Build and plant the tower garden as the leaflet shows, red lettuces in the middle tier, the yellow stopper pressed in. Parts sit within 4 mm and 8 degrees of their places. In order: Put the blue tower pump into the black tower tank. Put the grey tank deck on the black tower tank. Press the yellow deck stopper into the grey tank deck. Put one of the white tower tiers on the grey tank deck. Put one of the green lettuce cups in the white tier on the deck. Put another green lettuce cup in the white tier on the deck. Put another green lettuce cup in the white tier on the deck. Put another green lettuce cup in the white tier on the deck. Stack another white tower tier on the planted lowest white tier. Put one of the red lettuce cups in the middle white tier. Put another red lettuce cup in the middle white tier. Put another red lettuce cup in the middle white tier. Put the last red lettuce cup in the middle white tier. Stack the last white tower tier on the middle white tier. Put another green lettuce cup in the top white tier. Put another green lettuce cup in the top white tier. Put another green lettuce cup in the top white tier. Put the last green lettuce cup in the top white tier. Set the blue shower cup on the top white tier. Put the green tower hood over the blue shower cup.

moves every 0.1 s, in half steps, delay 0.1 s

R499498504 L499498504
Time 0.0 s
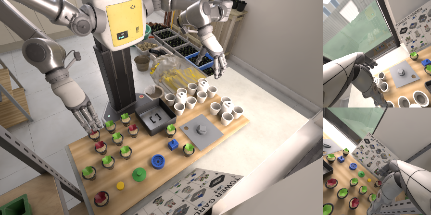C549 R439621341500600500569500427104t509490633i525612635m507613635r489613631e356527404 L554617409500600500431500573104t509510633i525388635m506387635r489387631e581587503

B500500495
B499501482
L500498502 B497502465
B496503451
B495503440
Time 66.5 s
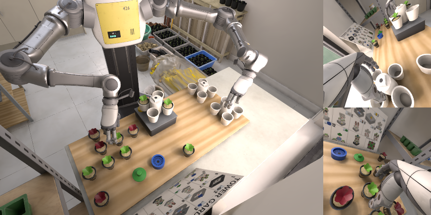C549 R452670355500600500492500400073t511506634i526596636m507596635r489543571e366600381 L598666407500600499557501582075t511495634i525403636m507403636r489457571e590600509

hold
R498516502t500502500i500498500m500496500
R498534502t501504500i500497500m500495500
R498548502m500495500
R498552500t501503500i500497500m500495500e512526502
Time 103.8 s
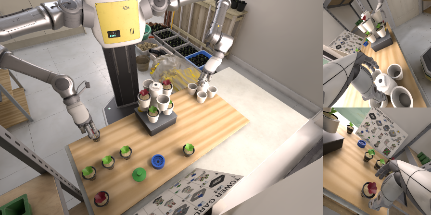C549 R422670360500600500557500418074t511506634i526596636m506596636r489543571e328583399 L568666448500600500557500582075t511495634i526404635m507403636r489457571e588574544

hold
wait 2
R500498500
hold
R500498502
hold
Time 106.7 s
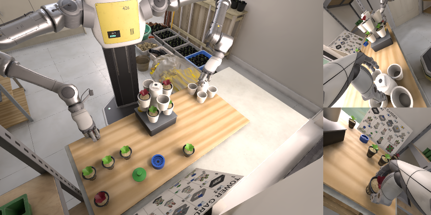C549 R422680360500600500558500419040t514522634i525578635m507577635r489544568e329588398 L568666448500600500557500582075t511495634i526404635m507403636r489457571e588574544

R506402503500486500500t500511499r500500497
R513394504500478500500t500511499r500501497e496420511
R523392508502474500500t501511498r500501497
R533396510502472500500t501511498r500501497
R543400511500470500500t500511498
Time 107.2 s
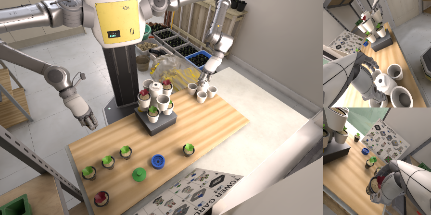C549 R426653361500600500572500430039t514522634i526577635m507577635r489544563e328568401 L568666448500600500557500582075t511495634i526404635m507403636r489457571e588574544

R552406515500470500500t500510498r500501498
R564414519500472500500t500510498
R572422520500472500500t500510498r500502499e554446481
R580430522500470500500t500511499
R585438523500470500500t500511499
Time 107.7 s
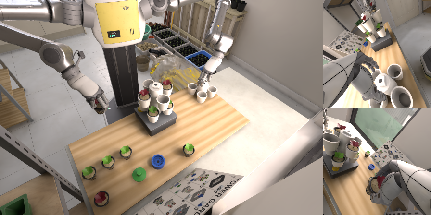C549 R443629365500600500588500453039t514522634i526577635m507577635r489546560e339554398 L568666448500600500557500582075t511495634i526404635m507403636r489457571e588574544

R591448526500472500500t500511499
R595456526500472500500t500511498
R597464527500472500500t500511498e590476471
R599474527500472498500t500511498e594482473
R601482527500470498500t500511498e598494474
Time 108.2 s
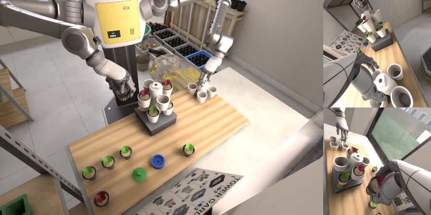C549 R470617372499600500598501479039t514522634i526577635m507577635r489547560e362546390 L568666448500600500557500582075t511495634i526404635m507403636r489457571e588574544

R601492527500470500500t500511498e600506474
R601502527498472498500t500511498e601516477
R597516527498476498500t500511498e599526480
R585534525500482498500t500510498e592534483
R570548520500488498500t500510498
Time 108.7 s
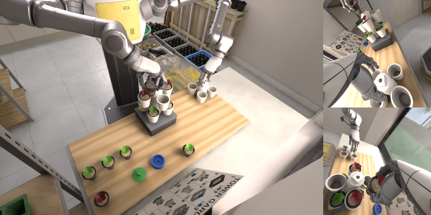C549 R498619379499600500600501505039t514522634i526577635m507577635r489547560e389550385 L569666448500600500557500582075t511495634i526404635m507403636r489457571e588574544

R541556511t500511499m500495499
R511554504t500511499
R496546501498500498500t500511499
R494536501t500511498
R496520501t500511498
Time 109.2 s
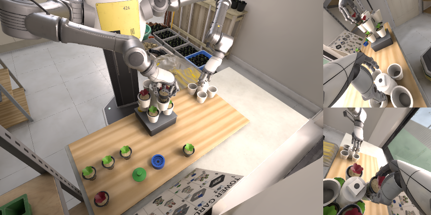C549 R506631381500600500600500509039t514522634i526577635m507577635r489547560e396557383 L568666448500600500557500582075t511495634i526404635m507403636r489457571e588574544

Rt500511498
Rt500510498
Rt500510498
R496498501t500511499
Rt500511499
R496500501t500511499
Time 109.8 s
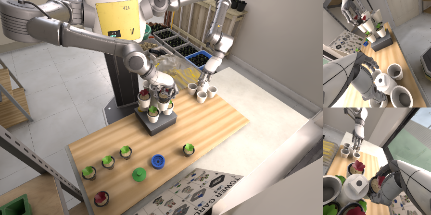C549 R506634381500600500600500509039t514522634i526577635m507577635r489547560e396558382 L568666448500600500557500582075t511495634i526404635m507403636r489457571e588574544

R494500501t500511498
Rt500511498
Rt500511498
Rt500511498
Rt500511498
Rt500505499i500497499m500497499
Rt500500501i500499500m500499500
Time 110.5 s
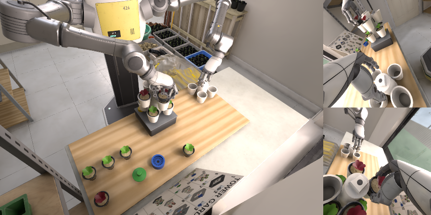C549 R505635381500600500600500509039t514521634i526577635m507577635r489547560e396559382 L568666448500600500557500582075t511495634i526404635m507403636r489457571e588574544

R498500502t500499500i500501500m500501500
hold
Rt500500499i500501500m500502500
Rt500499500i500502500
R498488502t499495500i500506500m500505500
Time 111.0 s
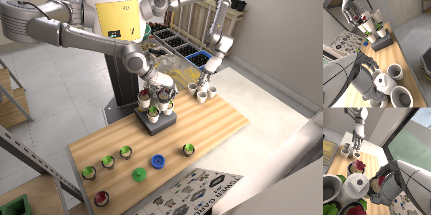C549 R506635381500600500600500509043t514520634i526579636m507579635r489547560e396559382 L568666448500600500557500582075t511495634i526404635m507403636r489457571e588574544

R497476504t499493500i500509500m500509500r500498505e503486505
R495460503t498491500i500511500m500511500e501478506
R496444501t498490500i500511500m500512500r500499506e499476508
R496442499500502500500i500508500m500509500r500499506
R494456497500506500500r500499505
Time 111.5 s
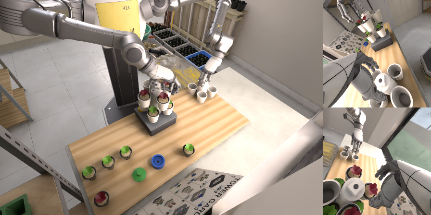C549 R505624381500600500600500508071t511507634i526594636m507594635r489545567e394553384 L568666448500600500557500582075t511495634i526404635m507403636r489457571e588574544

R487476484500510500500r500499504
R472500461500514500500
R459518442500522500500
R451530429500530500500e472506497
R448534422500536500500
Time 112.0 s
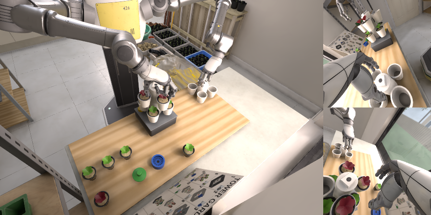C549 R499624371500600500600500494074t511505634i526596636m507596635r489544571e389552384 L568666448500600500557500582075t511495634i526404635m507403636r489457571e588574544

R448536422500538500500
R448536422500538500500
R448536422498538500500
R448538422498538500500
R448538424500536500500e485526493
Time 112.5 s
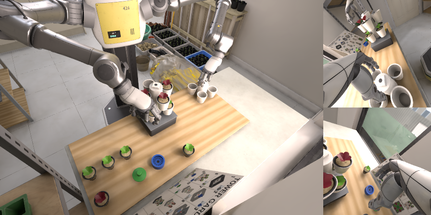C549 R484635347500600500590500456074t511505634i526596636m507596635r489544571e380558383 L568666448500600500557500582075t511495634i526404635m507403636r489457571e588574544

R448538424500536500500e489530492
R450536423498538500500e491532492
R448540422498538500500
R450540425498536500500
R450540425498538500500
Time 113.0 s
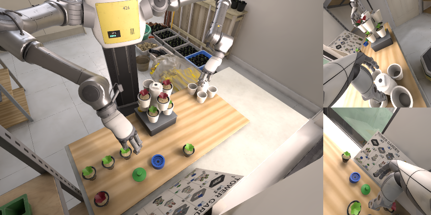C549 R471646326500600501569500428074t511505634i526596636m507596635r489544571e377566381 L568666448500600500557500582075t511495634i526404635m507403636r489457571e588574544

R450540425498538500500
R448540422498534500500e515536492
R447542420498530500500
R449542418498524500500
R447546418
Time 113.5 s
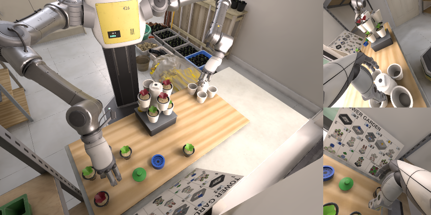C549 R457658304500600501544500410074t511505634i526596636m507596635r489544571e379577379 L568666448500600500557500582075t511495634i526404635m507403636r489457571e588574544

R452544425498504502500
R458538438
R472534459498500500500
R487530480
R495520493
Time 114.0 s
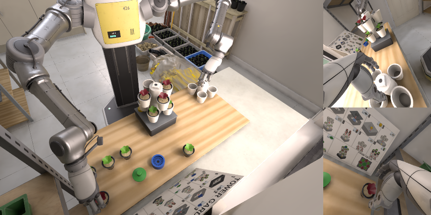C549 R448669289500600501542500409074t511505634i526596636m507596635r489544571e385588378 L568666448500600500557500582075t511495634i526404635m507403636r489457571e588574544

R498508502
hold
hold
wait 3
R499498504
R501498504
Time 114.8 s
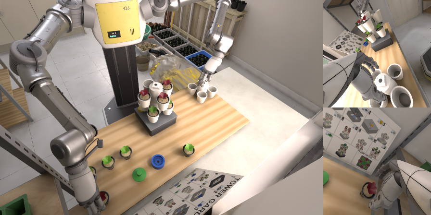C549 R448670289500600500542500409074t511505634i526596636m507596635r489544571e385589378 L568666448500600500557500582075t511495634i526404635m507403636r489457571e588574544

Re514500498
hold
hold
R495516503t500501500i500499500m500498500
R495534503t501504500i500496500m500495500
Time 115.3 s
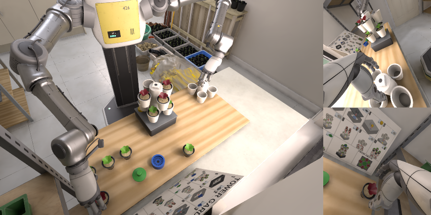C549 R449670289500600500543500410074t511505634i526596636m507596635r489544571e386589378 L568666448500600500557500582075t511495634i526404635m507403636r489457571e588574544

R495548503
R498550502t501504500i500496500m500495500
R497544504t501504500i500496500m500495500
R497530504t501504500i500495500m500495500
R497516504t501504500i500495500m500495500
